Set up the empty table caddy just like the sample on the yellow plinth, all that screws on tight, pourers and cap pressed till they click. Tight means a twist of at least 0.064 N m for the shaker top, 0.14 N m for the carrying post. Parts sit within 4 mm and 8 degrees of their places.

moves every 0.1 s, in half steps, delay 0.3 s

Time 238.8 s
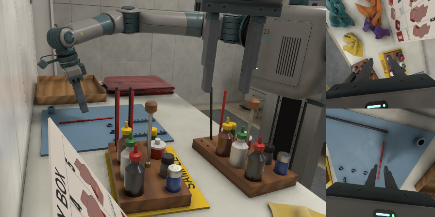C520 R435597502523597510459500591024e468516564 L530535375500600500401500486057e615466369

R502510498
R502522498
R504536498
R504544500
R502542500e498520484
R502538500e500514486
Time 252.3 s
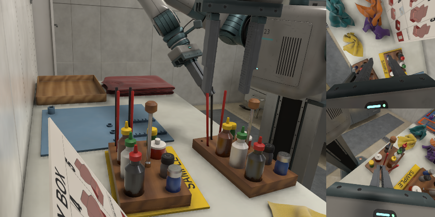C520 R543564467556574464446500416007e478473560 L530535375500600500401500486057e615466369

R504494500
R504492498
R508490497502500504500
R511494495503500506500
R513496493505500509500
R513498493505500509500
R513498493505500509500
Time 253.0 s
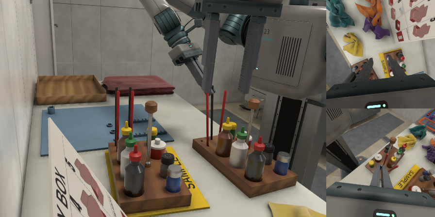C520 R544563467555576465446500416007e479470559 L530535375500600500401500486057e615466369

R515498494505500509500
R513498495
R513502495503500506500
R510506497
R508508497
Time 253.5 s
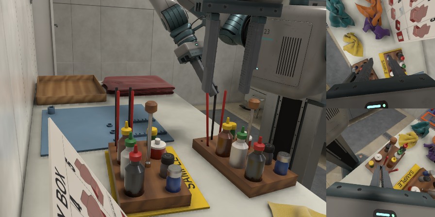C520 R546563465551580468446500416007e483462551 L530535375500600500401500486057e615466369

hold
hold
hold
R502502500500500498515
R502502500500500498503
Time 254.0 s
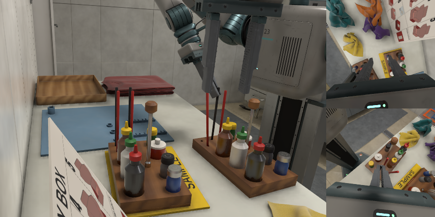C520 R547564465549581469446500416007e484460548 L530535375500600500401500486057e615466369

hold
hold
hold
hold
R502500502498500500516
hold
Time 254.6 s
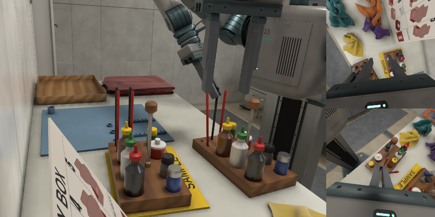C520 R547565464550581469446501416009e484461548 L530535375500600500401500486057e615466369

hold
R502498500
hold
hold
R502496500
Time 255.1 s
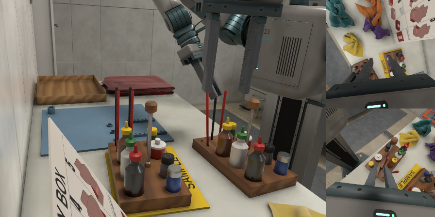C520 R547565465550581468446500416025e483461548 L530535375500600500401500486057e615466369

R502484502
R502464502
R502432502
R502408500500496500500
R498408496500484500500
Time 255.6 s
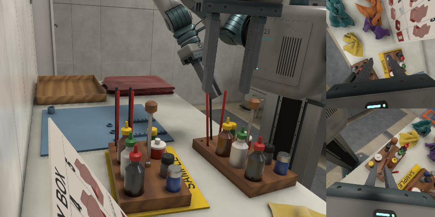C520 R547563464550581468446500416025e484460550 L530535375500600500401500486057e615466369

R495426489500470498500
R488456480499446494500
R479478471497424492500
R472494464497406488500
R468504462498398486500
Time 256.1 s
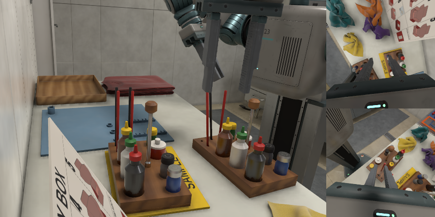C520 R547548464552581473455500411025e484461554 L530535375500600500401500486057e615466369

R470512466500402486500
R473520471501414488500
R480528480501436492500
R487534488500458496500
R493526495500478498500
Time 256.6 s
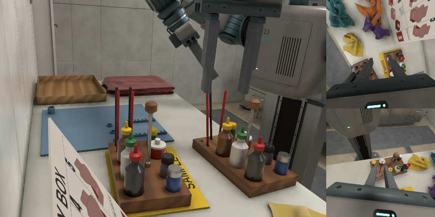C520 R540548456564576511517500401025e478478527 L529535375500600500401500486057e615466369

R498516500500490500500
hold
hold
hold
hold
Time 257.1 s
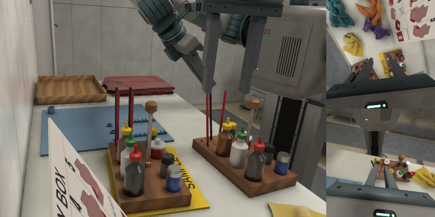C520 R538553454562574527540500409025e479484517 L530535375500600500401500486057e615466369

hold
R500512502
R500526502
R500542504e497520490
R502548504
R502548502
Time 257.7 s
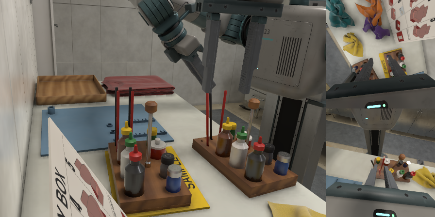C520 R538555454561574527541500409025e479485517 L530535375500600500401500486057e615466369

R502542500
R504528497
R507514491
R508504485
R508500483
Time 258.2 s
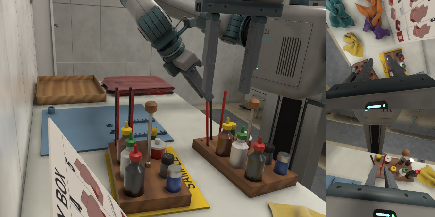C520 R538564454561574528541500409025e478489515 L530535375500600500401500486057e615466369

R507498489
hold
hold
hold
R502498502500500500475
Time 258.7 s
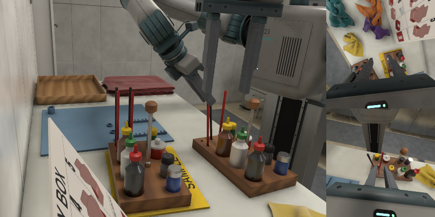C520 R539564451561574527541500409025e479490512 L530535375500600500401500486057e615466369

hold
hold
hold
hold
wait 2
R500498502
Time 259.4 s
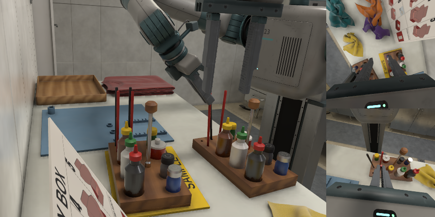C520 R539564451561574527541500409007e479490512 L530535375500600500401500486057e615466369

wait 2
R502494502
R502492504498500502500
R505492505498500504500
R509494507497500508500
R513496508497500510500
R513498508495500509500
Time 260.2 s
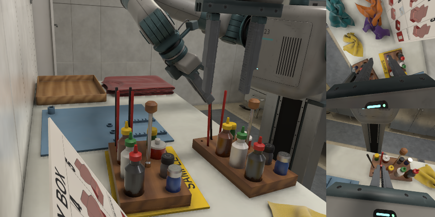C520 R539563451561575527541500409007e479489512 L530535375500600500401500486057e615466369

R513500508495500507500
R511502505497500506500
R509506505
R508508503
hold
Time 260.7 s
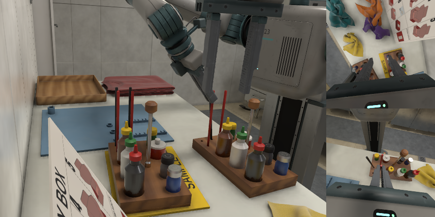C520 R542563452556579525541500409007e480485513 L530535375500600500401500486057e615466369

hold
hold
R502502502
R502500502
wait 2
R502498504498500500509
R502498504498500502500
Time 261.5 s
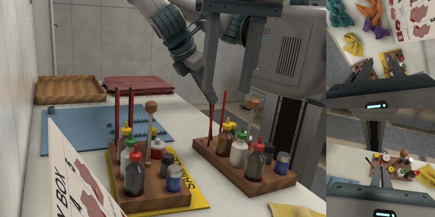C520 R542564452556579525541500409007e480485513 L530535375500600500401500486057e615466369

hold
R502498502500500502509
hold
hold
hold
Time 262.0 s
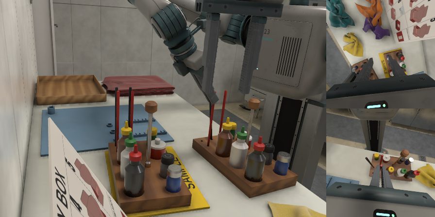C520 R542564452555580524541500409007e480485513 L530535375500600500401500486057e615466369

R502498502500500500514
R502498502500500500503
R502500502500500500497
hold
R502500502500500500497
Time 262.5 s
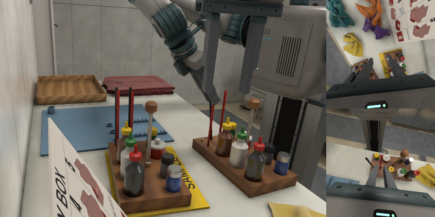C520 R543564452555580525541500409020e480484513 L530535375500600500401500486057e615466369

hold
hold
R500498502500500500497
hold
R500498502500500500497
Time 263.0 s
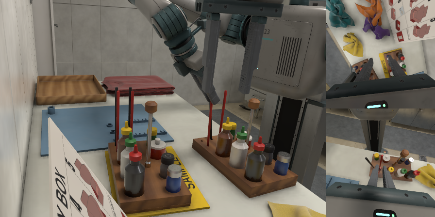C520 R543564452555580525541500409016e480485513 L530535375500600500401500486057e615466369

hold
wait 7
R502498502498500500497
hold
hold
R502498502500500500500
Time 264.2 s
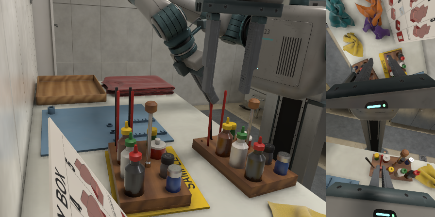C520 R542564452555580525541500409009e480485513 L530535375500600500401500486057e615466369

R504498502
R505498505500500502500
R507500505498500504500
R509500507497500506500
R511500507497500506500
R509498505497500506500
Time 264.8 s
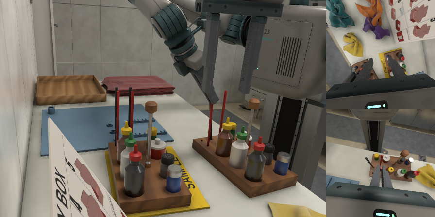C520 R543564452555580524541500409007e480484513 L530535375500600500401500486057e615466369

R507498505
hold
hold
hold
hold
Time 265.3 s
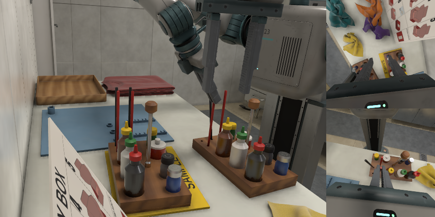C520 R544564453552582523541500409007e481482514 L530535375500600500401500486057e615466369

hold
R502498502500500500504
hold
hold
hold
hold
